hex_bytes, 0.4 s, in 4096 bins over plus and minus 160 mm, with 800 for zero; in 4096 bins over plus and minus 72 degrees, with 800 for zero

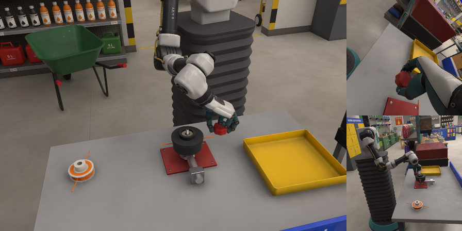R 137 579 764, 0 100 1, 100 0 5, 38, tips 15 20 124, 24 72 125, 6 73 125, -10 42 56, -22 41 51. Base. Camera 638, -2 56 83, 100 3 0

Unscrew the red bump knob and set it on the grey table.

8168259DE800800800C2C800800800800800800800800800800800800800800800800800800
